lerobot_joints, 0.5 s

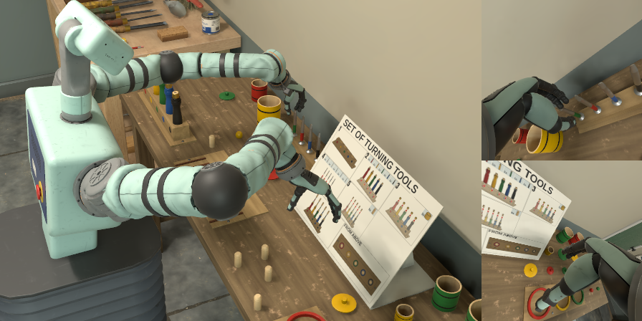R joints 133 88 -120 126 -134 92 -106, 470 -326 260, -1 1 -100, 78 -63 -1, 81, tips 13 -10 103, 18 89 104, 3 90 105. L joints 81 40 -56 61 72 -87 80, 709 215 161, -1 0 -100, -95 -31 1, 24, tips 13 -21 104, 20 -57 105, 5 -58 105. Torso joints 236. Base. Camera -93 -1225 1146, 33 75 -58, 92 -40 0
{"right_j1.pos": 132.7, "right_j2.pos": 88.1, "right_j3.pos": -120.2, "right_j4.pos": 125.8, "right_j5.pos": -133.9, "right_j6.pos": 91.8, "right_j7.pos": -106.1, "right_grip.pos": 100, "right_thumb_x.pos": 12.6, "right_thumb_y.pos": -10.4, "right_thumb_z.pos": 103.3, "right_index_x.pos": 17.8, "right_index_y.pos": 89.0, "right_index_z.pos": 104.3, "right_middle_x.pos": 3.4, "right_middle_y.pos": 89.6, "right_middle_z.pos": 105.3, "left_j1.pos": 80.5, "left_j2.pos": 40.1, "left_j3.pos": -56.2, "left_j4.pos": 60.5, "left_j5.pos": 72.4, "left_j6.pos": -86.6, "left_j7.pos": 80.4, "left_grip.pos": 30, "left_thumb_x.pos": 12.7, "left_thumb_y.pos": -21.2, "left_thumb_z.pos": 104.1, "left_index_x.pos": 20.0, "left_index_y.pos": -57.5, "left_index_z.pos": 105.0, "left_middle_x.pos": 5.1, "left_middle_y.pos": -58.1, "left_middle_z.pos": 104.8, "t1.pos": 235.9, "forward.pos": 0.0, "left.pos": 0.0, "turn_left.pos": 0.0}

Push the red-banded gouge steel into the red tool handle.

{"right_j1.pos": 133.5, "right_j2.pos": 89.0, "right_j3.pos": -120.3, "right_j4.pos": 127.1, "right_j5.pos": -134.3, "right_j6.pos": 92.7, "right_j7.pos": -106.1, "right_grip.pos": 100, "right_thumb_x.pos": 12.6, "right_thumb_y.pos": -10.3, "right_thumb_z.pos": 103.3, "right_index_x.pos": 17.8, "right_index_y.pos": 89.0, "right_index_z.pos": 104.3, "right_middle_x.pos": 3.4, "right_middle_y.pos": 89.6, "right_middle_z.pos": 105.3, "left_j1.pos": 80.2, "left_j2.pos": 41.2, "left_j3.pos": -56.1, "left_j4.pos": 62.8, "left_j5.pos": 72.7, "left_j6.pos": -87.6, "left_j7.pos": 81.7, "left_grip.pos": 30, "left_thumb_x.pos": 12.8, "left_thumb_y.pos": -21.6, "left_thumb_z.pos": 104.1, "left_index_x.pos": 20.0, "left_index_y.pos": -57.4, "left_index_z.pos": 105.0, "left_middle_x.pos": 6.0, "left_middle_y.pos": -58.4, "left_middle_z.pos": 104.9, "t1.pos": 236.1, "forward.pos": 38.3, "left.pos": -16.3, "turn_left.pos": -0.2}
